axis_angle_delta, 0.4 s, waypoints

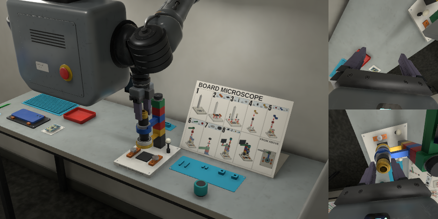R 323 6 210, 1 0 -100, 100 -3 1, 44. L 454 276 237, 0 0 -100, -83 -55 0, 94. Base. Camera -789 -844 914, 74 50 -44, 55 -83 -2

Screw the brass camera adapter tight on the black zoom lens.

right position: 0.0 0.0 0.0; rotation: -0.01 0.01 1.00 47.5; gripper: 2.3
left position: 0.0 0.0 0.0
base: 0.0 0.0 0.0
